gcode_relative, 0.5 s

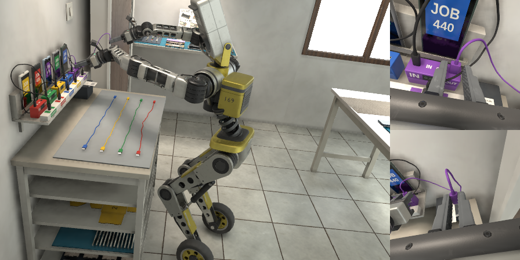R 710 -111 317, 83 37 -42, 41 -91 0, 11. L 756 113 215, 82 38 -43, 42 -91 1, 26. Base. Camera -443 1488 792, 31 -84 -45, -91 -40 13

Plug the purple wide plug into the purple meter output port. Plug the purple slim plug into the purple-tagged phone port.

T1 G91 G1 X-18.6 Y-10.7 Z23.2 A-0.4 B-0.1 C-15.4 S5.5
T2 G91 G1 X-55.4 Y-26.6 Z18.2 A0.1 B-0.1 C-3.0 S25.7
